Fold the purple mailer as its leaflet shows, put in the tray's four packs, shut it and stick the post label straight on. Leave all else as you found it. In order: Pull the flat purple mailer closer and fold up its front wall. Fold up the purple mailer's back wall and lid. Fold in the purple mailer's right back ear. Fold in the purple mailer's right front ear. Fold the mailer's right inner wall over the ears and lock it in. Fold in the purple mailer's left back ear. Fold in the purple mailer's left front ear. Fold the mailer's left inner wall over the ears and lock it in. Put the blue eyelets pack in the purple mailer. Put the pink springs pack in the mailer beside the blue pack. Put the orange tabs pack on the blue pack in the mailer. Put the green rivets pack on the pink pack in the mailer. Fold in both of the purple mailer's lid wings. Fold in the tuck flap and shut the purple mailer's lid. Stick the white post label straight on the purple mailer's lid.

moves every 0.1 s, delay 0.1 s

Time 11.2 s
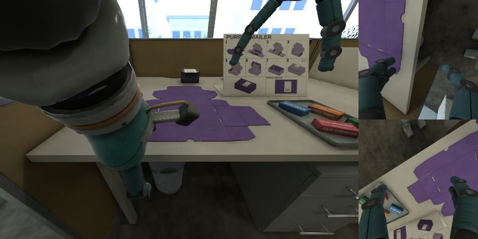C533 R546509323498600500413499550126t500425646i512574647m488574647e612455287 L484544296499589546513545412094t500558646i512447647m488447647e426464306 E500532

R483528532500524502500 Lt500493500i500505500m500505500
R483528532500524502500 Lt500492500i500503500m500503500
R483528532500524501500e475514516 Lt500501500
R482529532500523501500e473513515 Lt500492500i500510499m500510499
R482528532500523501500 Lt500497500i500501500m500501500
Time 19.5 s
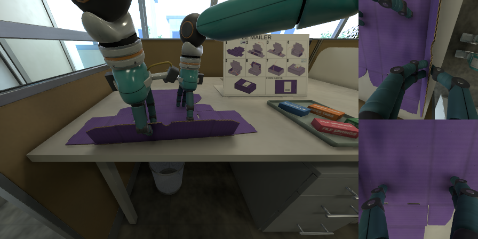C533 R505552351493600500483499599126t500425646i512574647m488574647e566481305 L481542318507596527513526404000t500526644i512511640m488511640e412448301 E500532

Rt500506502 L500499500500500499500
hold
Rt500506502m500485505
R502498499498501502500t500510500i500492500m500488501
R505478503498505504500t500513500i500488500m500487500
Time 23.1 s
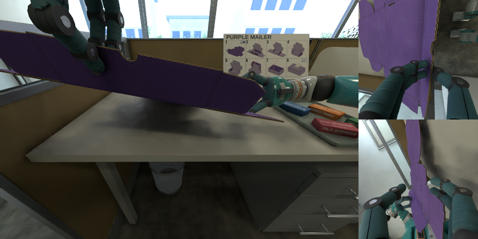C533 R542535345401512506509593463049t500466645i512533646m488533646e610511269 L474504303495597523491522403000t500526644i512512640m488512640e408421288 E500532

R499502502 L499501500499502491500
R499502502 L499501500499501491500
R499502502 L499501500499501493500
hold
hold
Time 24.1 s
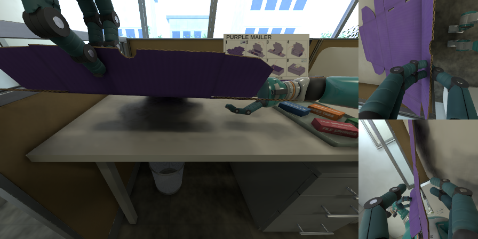C533 R540536347401512503510592463047t500468645i512531646m488531646e607511272 L474504303510597521492522403000t500526644i512511641m488512640e397426284 E500532

R467506508501493502500t500504500i500496500m500496500
R467504505501494502500t500504500i500496500m500496500
R467502502500494503500t500504500i500496500m500496500
R468501501500495504500t500504500i500496500m500496500
R471501500500496504500t500504500i500496500m500496500
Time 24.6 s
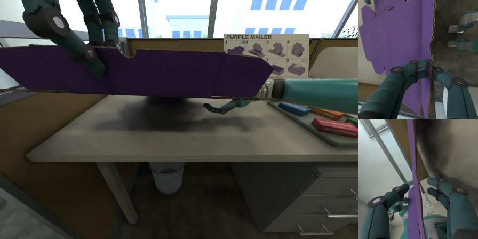C533 R522538349401507490510593465035t500473645i512526646m488525646e591512284 L474504303510597521492522403000t500526644i512511641m488512640e397426284 E500532

R477500500500496503500t500504500i500496500m500496500 Lt500481493i500511492
R483500500500497502500t500504500i500496500m500496500
R489500500500499501500t500504500i500496500m500496500
Rt500504500i500496500m500496500
Rt500504500i500496500m500496500
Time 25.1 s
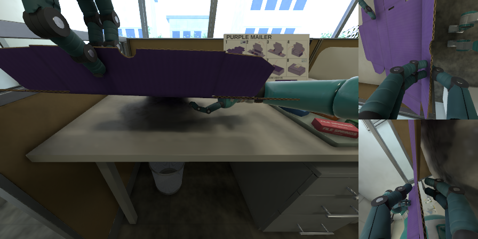C533 R512538349401503485508593465024t500479645i512520646m488520646e580512288 L474504303510597521492522403000t500526644i512511640m488512640e397425284 E500532

Rt500504500i500496500m500496500
Rt500504500i500496500m500496500
Rt500504500i500496500m500496500
Rt500504500i500496500m500496500
Rt500504500i500496500m500496500
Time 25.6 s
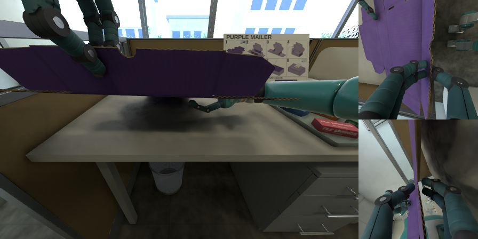C533 R512538349401503485508593465012t500485645i512515646m488514646e580512288 L474504303510597521492522403000t500526644i512511640m488512640e397426284 E500532

Rt500504500i500496500m500496500
Rt500504500i500496500m500496500 Li500512491
Rt500504500i500496500m500496500
Rt500504500i500496500m500496500
R500500501503500500500t500500501i500496500m500496500 L500501500
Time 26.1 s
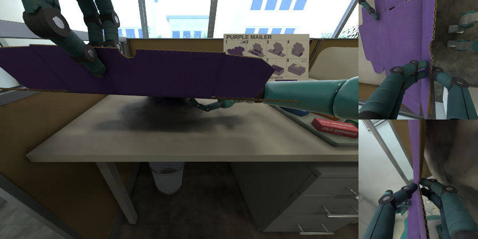C533 R512538349401503485508593465002t500490645i512509646m488509646e580512288 L474504303510597521492522403000t500526644i512511640m488512640e397426284 E500532

R501499502509500500500t500499500i500495500m500501500 L500503500500501500500
R502498502514501500500t500509495i500494497m500494497 L499506500500502500500
R503498502517502500500t500519490i500488494m500487494 L499509501500502499500
R505500502519503499500t500526485i500482490m500482491 L498512502501503499500
R506501502521505499500t500524486m500484492e518503490 L498515503501504500500
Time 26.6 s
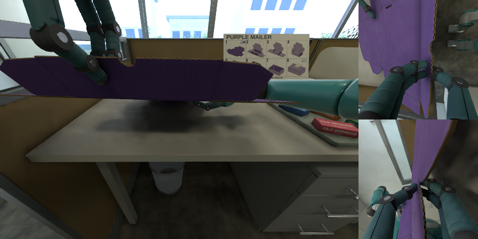C533 R513538350401506488508599487000t500492645i512509647m488505645e582513287 L473507303511597521490522403000t500526644i512511640m488512640e397427285 E500532

R507502500522505498500i500479489e520505487 L497518502501504500500
R508503499523505497500t500522487m500486493e519507484 L497520503502504500500
R508503499524506497500 L496522503503505500500
R508503498525506496500 L496524503503505500500
R508505496525506495500 L496524504503505500500e501513505
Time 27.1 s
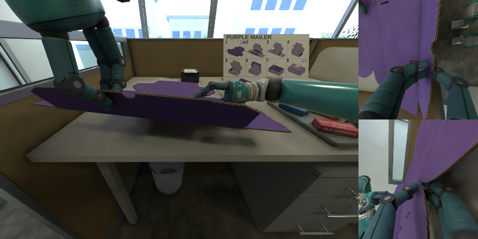C533 R517539350401514502514595528000t500492645i512510647m488504645e592516279 L472519305512596524481526405000t500526644i512512640m488512640e396433287 E500532

R508505496525506494500i500476488m500488494 L495524505504506500500e500512505
R507505495526506493500 L495525505504505500500
R506505494526506493500 L495524504505505500500
R506505492525506492500 L494523505506505500500
R505505492524506491500i500473486m500489494 L495521505507504500500
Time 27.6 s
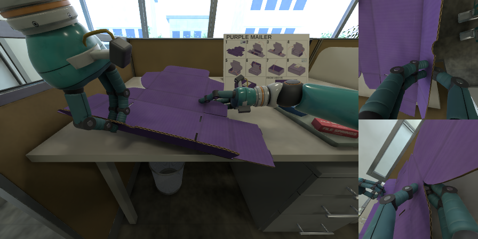C533 R520542348404520522529570565000t500492645i512512648m488503645e601522267 L470532308514594531472534410000t500526644i512512640m488511640e395441290 E500532

R504505492524505491500i500474487 L496520504507504499500
R502505491524504490500 L496518503507504499500
R501504491524504490500 L496515503506503499500
R500503491523503490500e506504482 L496512503506502500500
R499502491521502490500m500491495 L497509502505501500500
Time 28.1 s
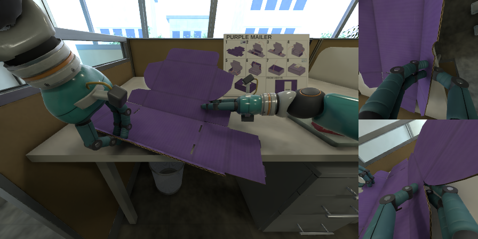C533 R522544344411522540545530584000t500492645i512513648m488503645e605526254 L468542311518589541466545417000t500526644i512512639m488511640e393452291 E500532

R499501492520501490500 L498505501
R498500493519500490500i500473485 L499503501501501500500
R498498493519499491500
R497498492516498493500 Li500510493
R496499491510497496500
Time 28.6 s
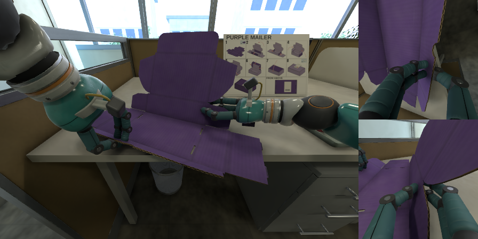C533 R520544339415521549548492587000t500492645i512512647m488503645e607528247 L467544311519587545466548420000t500526644i512512639m488512640e392455290 E500532

R496500489505497498500i500472485
R495502487503496499500
R494505486503495500500
R493508486503495500500t500521488i500475487m500488494
R494511487503495499500
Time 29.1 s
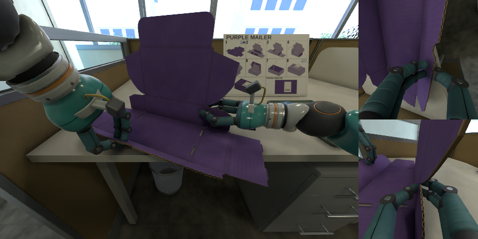C533 R518544334413518546543482589000t500493644i512509646m488506645e606531242 L467544311519588545466548420000t500526644i512512639m488511640e392455290 E500532

R494514488502495499500i500477488m500484493
R496515491500497500500
Rt500522487i500483492m500481491 Li500510494m500508495
hold
R500511500498499499500
